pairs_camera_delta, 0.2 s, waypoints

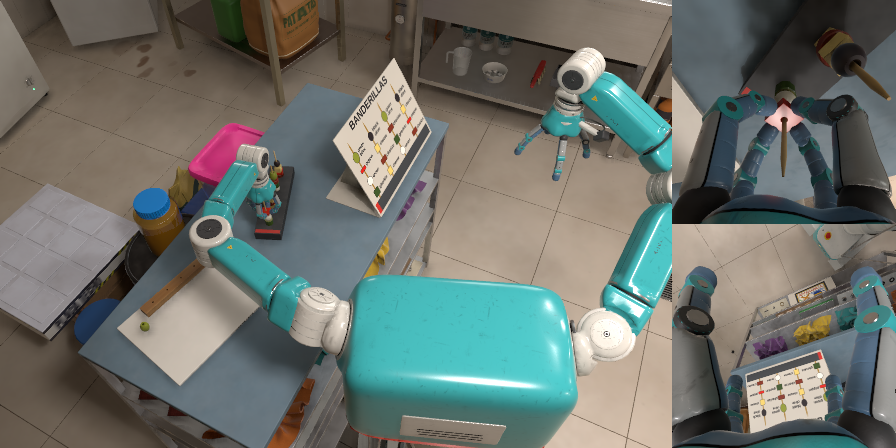R 479 -159 1220, 5 62 78, -99 -6 11, 126, tips 0 -73 123, 72 0 123, 0 72 123, -72 0 123. L -205 -40 1609, 6 62 78, 17 -78 60, 20, tips 0 17 122, 17 0 122, 0 -16 122, -17 0 122. Base. Camera 1313, -5 -62 -78

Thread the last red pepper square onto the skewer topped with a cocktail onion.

R: position x=+0 y=+0 z=+0 | L: position x=+2 y=+5 z=+8 rotation rx=+0.1 ry=+0.0 rz=+0.0 grip=+1 thumb thumb_x=+0 thumb_y=+1 thumb_z=+0 index index_x=+1 index_y=+0 index_z=+0 middle middle_x=+0 middle_y=-1 middle_z=+0 ring ring_x=-1 ring_y=+0 ring_z=+0 | base forward=+0 left=+0 turn_left=+0.0
